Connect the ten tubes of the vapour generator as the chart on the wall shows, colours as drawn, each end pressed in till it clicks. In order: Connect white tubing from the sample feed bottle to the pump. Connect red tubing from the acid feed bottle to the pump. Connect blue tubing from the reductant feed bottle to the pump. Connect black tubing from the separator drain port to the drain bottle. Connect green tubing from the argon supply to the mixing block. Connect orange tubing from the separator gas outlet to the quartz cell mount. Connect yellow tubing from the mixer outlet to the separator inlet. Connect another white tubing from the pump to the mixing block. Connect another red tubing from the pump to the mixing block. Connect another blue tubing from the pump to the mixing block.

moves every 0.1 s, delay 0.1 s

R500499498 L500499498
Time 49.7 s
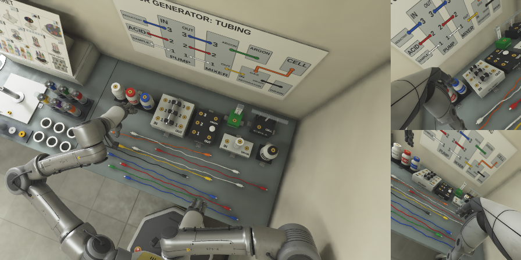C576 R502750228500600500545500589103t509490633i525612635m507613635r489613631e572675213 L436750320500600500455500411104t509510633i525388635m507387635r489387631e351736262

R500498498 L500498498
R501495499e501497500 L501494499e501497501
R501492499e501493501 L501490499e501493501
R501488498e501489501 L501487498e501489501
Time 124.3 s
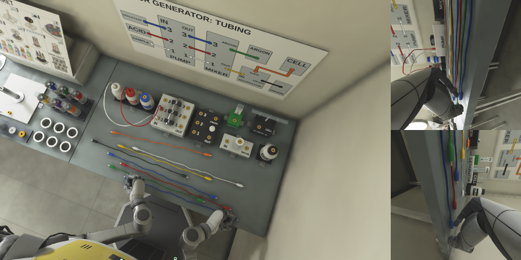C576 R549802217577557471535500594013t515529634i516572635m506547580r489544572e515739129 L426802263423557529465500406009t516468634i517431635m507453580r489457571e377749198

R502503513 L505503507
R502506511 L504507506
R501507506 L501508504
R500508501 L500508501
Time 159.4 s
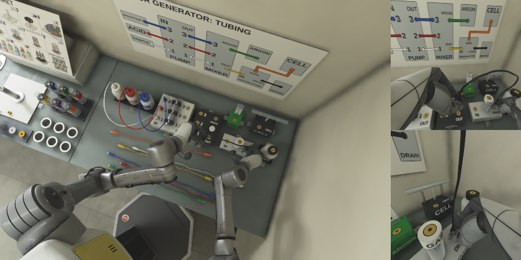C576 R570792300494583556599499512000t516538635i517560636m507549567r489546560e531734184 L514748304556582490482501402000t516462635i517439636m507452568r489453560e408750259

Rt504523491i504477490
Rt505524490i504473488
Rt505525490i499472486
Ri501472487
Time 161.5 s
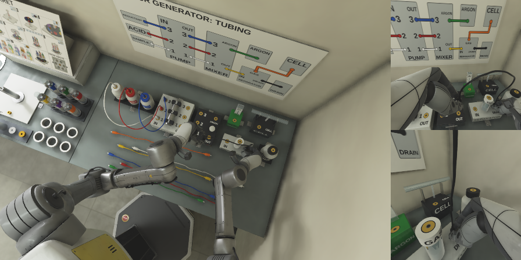C576 R570794300494582556599499512000t517539634i518560636m507549567r489546560e530734185 L515748304556582490482501402000t516462635i517439636m507452568r489453560e408750259

Rt504536483i507463480
Rt504536483
Rt504536483
Rt504536483
R500503499t504536483
R500500498t504536483
Rt504536483
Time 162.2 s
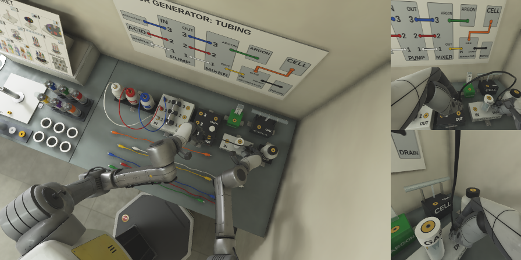C576 R570794300494583556599499512000t517539634i518560636m507549567r489546560e530734184 L515748304556582490482501402000t516462635i517439636m507452568r489453560e408750259

Rt503528488i505471486
R499500498t501510497i501490497
Rt500499500i500501500
hold
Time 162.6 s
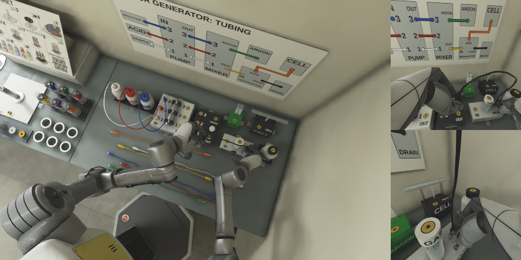C576 R570794300494583556599499512001t516538635i518561637m507549567r489546560e530735184 L515748304556582490482501402000t516462635i517439636m507452568r489453560e408750259

hold
Rt500499500i500500499
Rt500498499i500502499
Rt499494499i499507499m500498503r500499503
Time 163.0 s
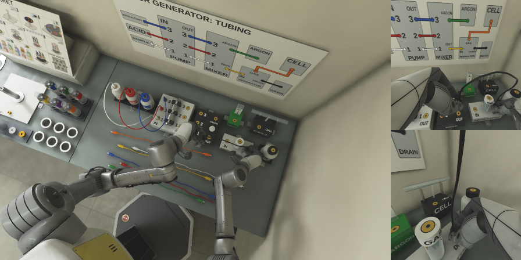C576 R570794300494583556599499512003t516536635i518562636m507549567r489546560e530735184 L515748304556582490482501402000t516462635i517439636m507452568r489453560e408750259

Rt499492500i498511499m500500505r500499506
Rm500499504r500499506
Rt499498500i499504500m500499507r500499506
Rm500500505r500499505
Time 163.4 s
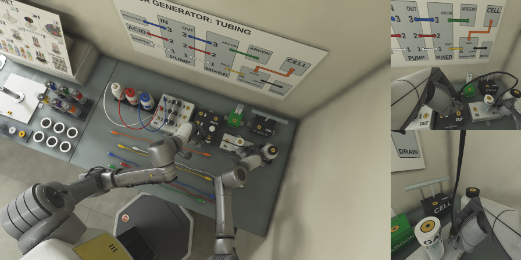C576 R570794300494583556599499512015t515528634i516573635m507548572r489545566e530735184 L515748304556582490482501402000t516462635i517439636m507452568r489453560e408750259

Rt500501500m500501504r500499504
Rm500500502r500499503
Ri500499500m500500502
Rm500500502
Rm500500502
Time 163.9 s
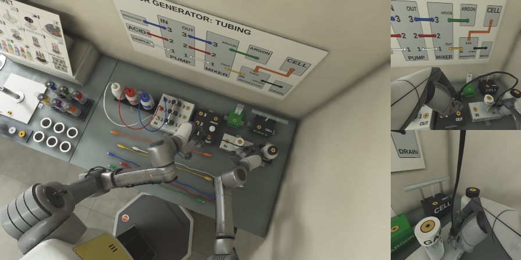C576 R570794300494583556599499512014t515529634i516572636m507547578r489543571e530735184 L515748304556582490482501402000t516462635i517439636m507452568r489453560e408750259

R500498498
R501489493m500500502
R501482487 Le499498505
R500486489 Le490493525
R499494496 Le483486545
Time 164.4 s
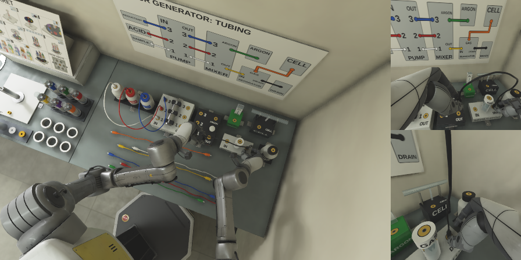C576 R570789296494583556599499512014t515529634i516572636m507547580r489543571e532735179 L515748304556582490482501402000t516462635i517439636m507452568r489453560e406749263

Lt502485495i503515495e482480555
Lt502482494i503517494e485476556
Lt503480493i504519492e488472555
Lt503478492i504522491e492468554
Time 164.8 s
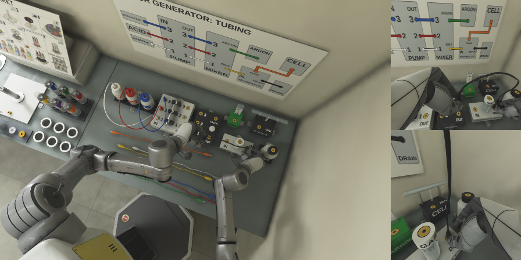C576 R570789297494583556599499512014t515529634i516572636m507547580r489543571e532735179 L515748304556582491483501402000t516462635i518439636m507452568r489453560e399739286

Lt503476491i503524489e496465551
R500499498 L500498498t504473489i503526488e500463548
Lt504473489e503461546
Lt504473489e506460542
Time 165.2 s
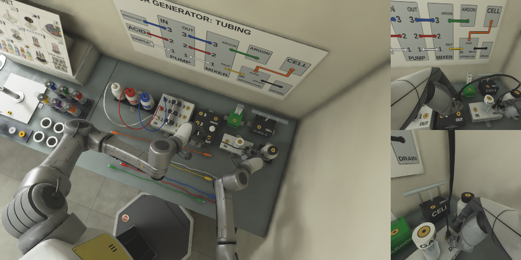C576 R570789297494583556599499512014t515529634i516572636m507547580r489543571e532735179 L515748304556582491483501402000t517461635i517440636m507452568r489453560e398724306

Lt504474489e509459539
Lt504474489e512459535
Lt504474489e515458532
Lt504474489e517458528
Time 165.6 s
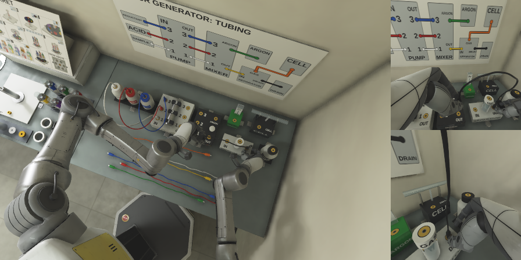C576 R570789297494583556599499512014t515529634i516572636m507547580r489543571e532735179 L515748304556582491483501402000t517461635i517440636m507452568r489453560e403706321

Lt504474490e519459525
L500499498t504474490e520460522
Lt504474490e522461518
R498491491 Lt504473490e518468513
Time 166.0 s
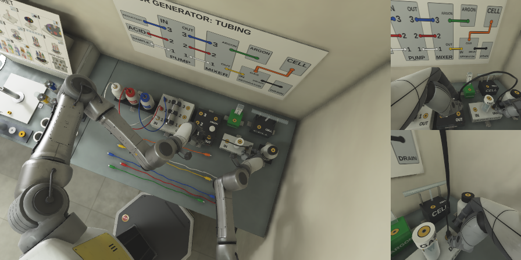C576 R570789297494583556599499512014t515529634i516572636m507547580r489543571e532736179 L515748304556582491483501402000t517462635i517440636m507452568r489453560e411689330

R494480480e508503478 Lt504473490e512480507
R492481476e507504475 L507500497t503477492i504522491
R492490481 L519502495500499500500t503484495i503515494
R492499484 L531506495500497501500t502487496i502513496e534511494
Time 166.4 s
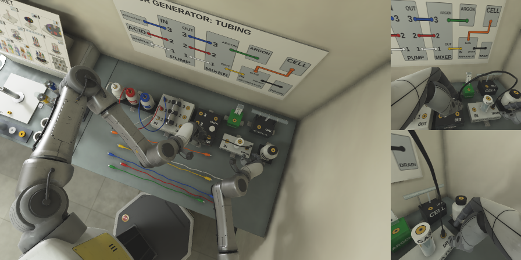C576 R567783289494583556599499512014t515529634i516572636m507547580r489543571e534737170 L518749303556582491483501401000t516462635i518439636m507452568r489453560e417686332

R492502482 L541508495500496501500e543513491
R490504479 L547508493500495500500t503485495i502515494e547515487
R489503477 L548508491501495499500t503483494i503518493e548515484
R488503476 L548508491501495500500t503480493i504520492e547514481
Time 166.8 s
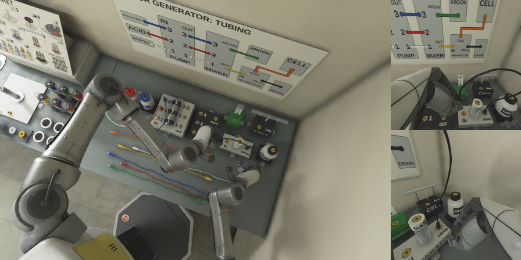C576 R563784280494583556599499512014t515529634i516572636m507547580r489543571e532740161 L538753302557582494489500401000t516462635i517439636m507451568r489453560e437692327

R487503477 L548508492501495500500t503478492i504522491e546513478
R489503480 L546508493500495500500t503476491i503524489e544510477
R492502485 L544508493500496499500t504473490i503526488e540508476
R495501491 L544508494500496499500t504473489e540507474
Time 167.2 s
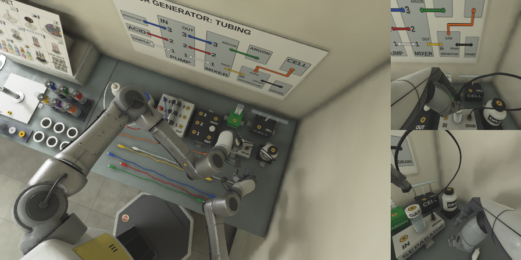C576 R559786272494583556599499512014t515529634i516572636m507547580r489543571e529742153 L558757299557582498496500400000t516462635i518440636m507451568r489453560e455696317

R497500496 L546508494500495500500t504473489i504526488e542507469
L542508493500495500500t504473489e541501470
L525503495t504474489e526496482
L507500498t504474489
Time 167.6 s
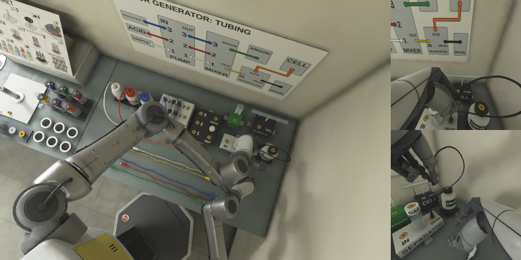C576 R559786271494583556599499512014t515529634i516572636m507547580r489543571e529742152 L575760297556583502502500400000t517461635i518440636m507451568r489453560e470697307

R498499500 Lt504477491i504523490
Lt503485495i502516494
Lt503487496i502513495
hold
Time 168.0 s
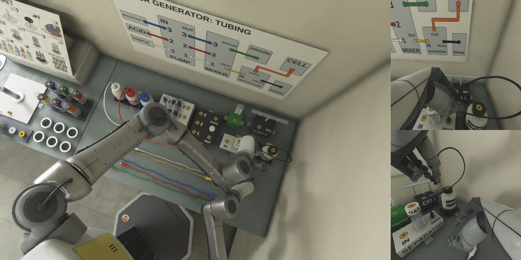C576 R558786271494583556599499512014t515529634i516572636m507547580r489543571e529742152 L575760297557582502502500400000t516462635i517439636m507451568r489453560e471697307

hold
hold
hold
R498499498 L501499500
R496500492 L512501499500499500500e507511486
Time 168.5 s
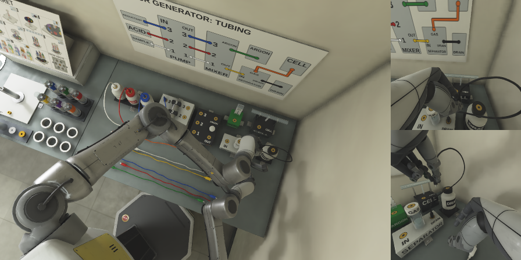C576 R558786271494583556599499512014t515529634i516572636m507547580r489543571e529742151 L575760297557582502502500400000t516462635i517439636m507451568r489453560e471697306

R494501485 L524504497501498500500e514520472
R493502480 L530506495501497500500t503485496i503515495e520519464
R492502479 L531507495501496499500t503483495i503517494
R493502481 L526508496500497499500t503480493i503519492
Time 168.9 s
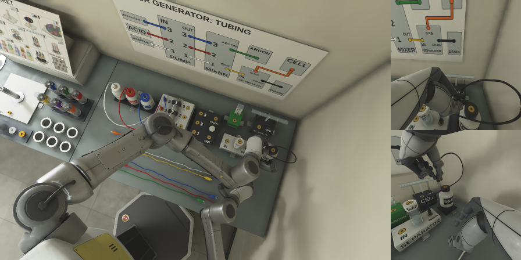C576 R556787264494583556599499512014t515529634i516572636m507547580r489543571e527743144 L586763296556583504505501400000t516462635i518439636m507451568r489453560e478703293

R494502485 L518508497500498499500t504478492i504522491
R495500493 L507505499t504476491i505524490
Lt504473489i505526488
L498499501t504477491i505523490
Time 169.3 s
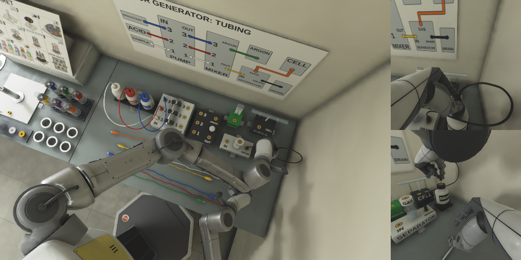C576 R554788259494583556599499512014t515529634i516572636m507547580r489543571e526744140 L593766295557582505508501400000t516462635i517439636m507451568r489453560e483704287

Lt503484495i503516494
Lt502487496i502513495
hold
hold
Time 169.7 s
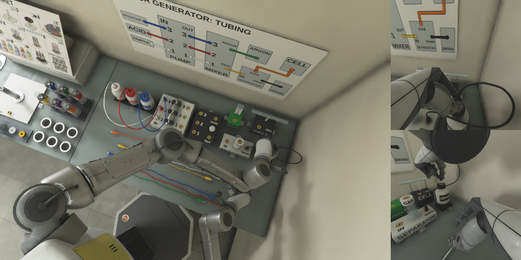C576 R554788260494583556599499512014t515529634i516572636m507547580r489543571e526744140 L593766296557582505508501400000t516462635i517439636m507451568r489453560e483704287

hold
L498501499
L497504499501500499500
L497504499
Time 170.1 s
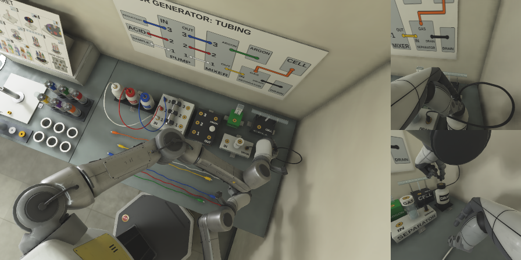C576 R554788260494583556599499512014t515529634i516572636m507547580r489543571e526744140 L593767295557582506508501400000t516462635i517439636m507451568r489453560e483705287

L498503500
L499502500
L499502500
L499503499
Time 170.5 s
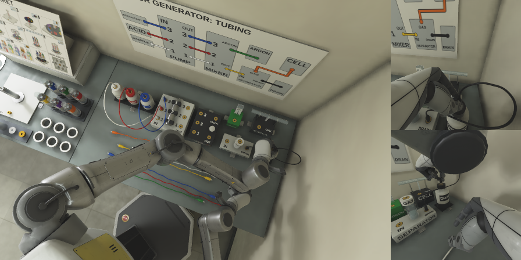C576 R554788260494583556599499512014t515529634i516572636m507547580r489543571e526744140 L592769295557582506508502400000t516462635i517439636m507451568r489453560e483705286

L498504499
Lt503484495i503516494
Lt503482494i503519493
Lt504480493i504521492
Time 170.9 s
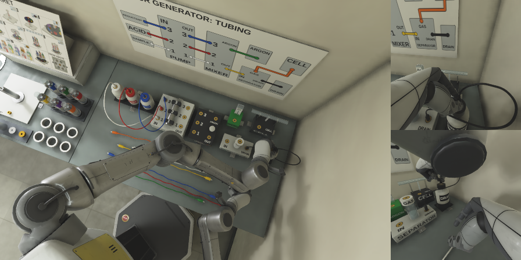C576 R554788259494583556599499512014t515529634i516572636m507547580r489543571e526744140 L592769295558582506508502400000t516461635i517439636m507451568r489453560e482706285

Lt503477492i504523491
Lt504475491i504525489
Lt504474490i501526488
L499501501t504474490
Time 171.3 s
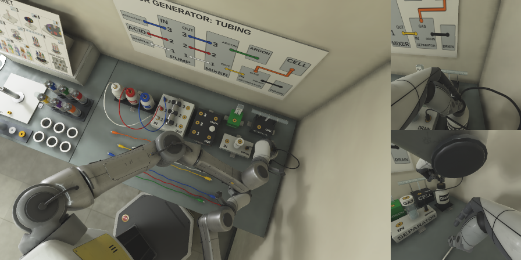C576 R554788259494583556599499512014t515529634i516572636m507547580r489543571e526744140 L592769295558582506508502400000t517461635i519440636m507451568r489453560e482706285

Li503526488
hold
hold
hold
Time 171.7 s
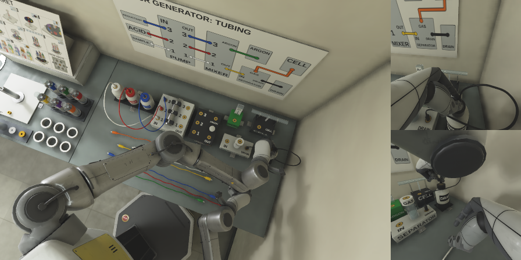C576 R554788259494583556599499512014t515529634i516572636m507547580r489543571e526744140 L592769295558582506508502400000t517461635i518440636m507451568r489453560e483706285

hold
hold
L499502499t506470487i506530485
L499503499t506465483i507534481
L498505500t506464483i507535481
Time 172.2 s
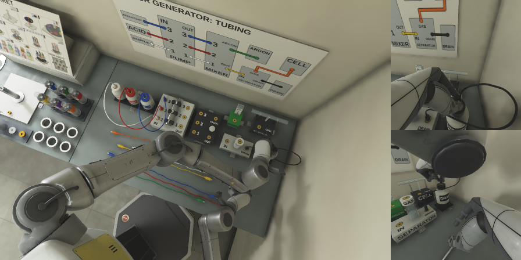C576 R554788259494583556599499512014t515529634i516572636m507547580r489543571e526744140 L592770295558581506508502400000t517461635i517440636m507451568r489453560e483706285

L498506499t506464483
L499507499t506464483
L499508500
L499508500
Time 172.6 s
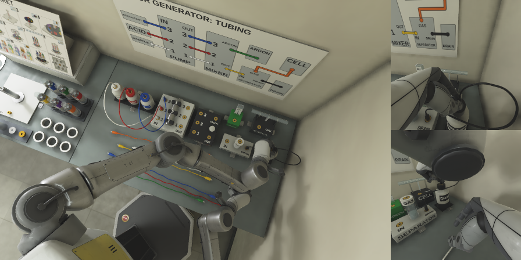C576 R554788259494583556599499512014t515529634i516572636m507547580r489543571e526744140 L592771295558581506508502400000t517461635i518440636m507451568r489453560e483706284

L499508500
hold
L499508500
hold
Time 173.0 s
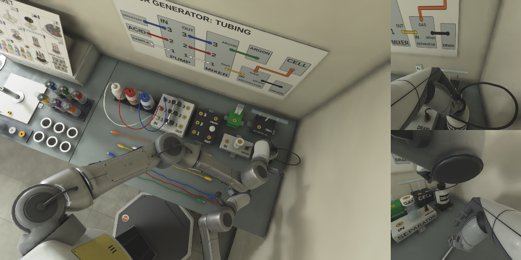C576 R554787259494583556599499512014t515529634i516572636m507547580r489543571e526744141 L592771295558581506508502400000t517461635i518440636m507451568r489453560e483707284

Lt505464483
Lt505464483
Lt505464483
L499507500t505464483
L499504500t505464483
L500501500t505464483
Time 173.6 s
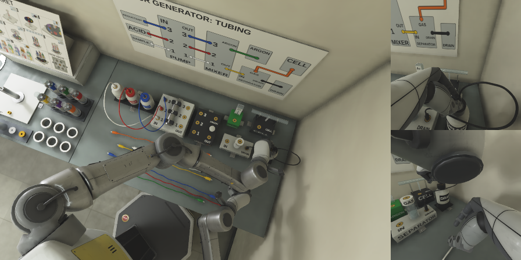C576 R554788259494583556599499512014t515529634i516572636m507547580r489543571e526744141 L592771295558581506508502400000t517461635i518440636m507451568r489453560e482707284

L500501500t505464483
Lt503472488i505528487
R499499499 Lt501490497i501510497
Lt500501500i500499500
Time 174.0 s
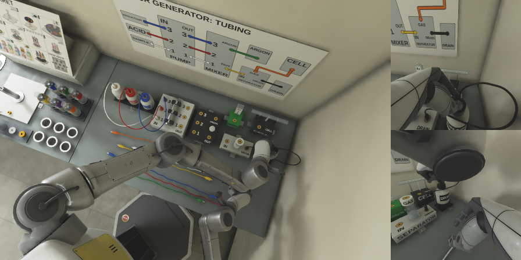C576 R554788260494583556599499512014t515529634i516572636m507547580r489543571e526744140 L593771295558582506508502400000t517461635i518439636m507451568r489453560e483707284

hold
Lt500501500
Li500500499
L498499500t500502500i500498500
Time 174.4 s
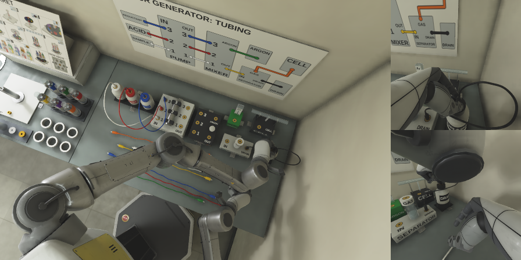C576 R554788259494583556599499512014t515529634i516572636m507547580r489543571e526744140 L593771295557582506508502400003t516463635i517437636m507451568r489453560e483707284

Lt499505499i499494499m500501503r500501503
Lt499508499i499490499m500501505r500503506
Li499492499m500501509r500503507
Lt499503500i499496500r500502507
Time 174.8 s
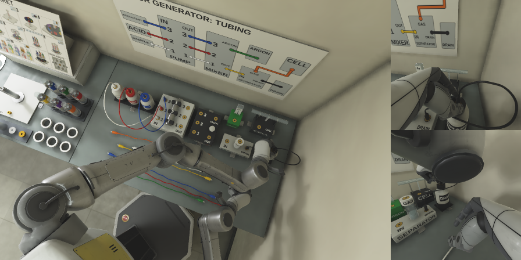C576 R554788259494583556599499512014t515529634i516572636m507547580r489543571e526744140 L592771295557582506508502400011t515469634i517430635m507453571r489455564e482707284

Lr500501505
Lm499500502
Li500501500m499500502r500500502
Lm500500502
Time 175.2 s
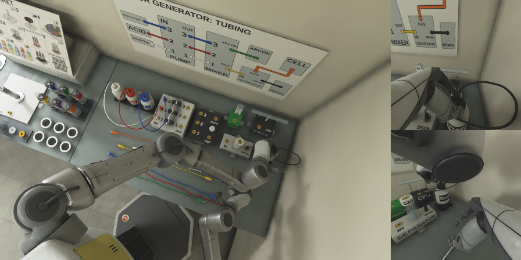C576 R554788259494583556599499512014t515529634i516572636m507547580r489543571e526744140 L592771295557582506508502400014t515471634i516428635m507453579r489457571e482707284

Lm500500502
Lm500500502
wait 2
L498499500
R498500501 L497499501
hold
L498499500
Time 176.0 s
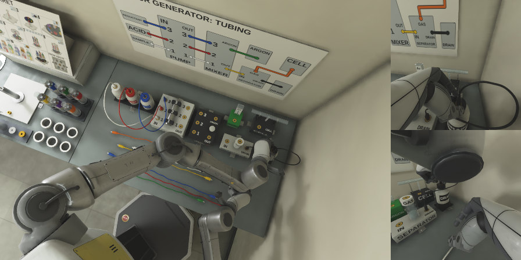C576 R554788260494583556599499512014t515529634i516572636m507547580r489543571e526744140 L592771296557582506508502400014t515471634i516428635m507453580r489457571e482707284

hold
hold
R499492500t500501500i500499500e506498501 L492489499e497494511
R499484500t501507498i501493498m500500499r500500499e508497500 L485477498
R498477500t500502500i500498500m499500500r500500501e508497500 L484466499
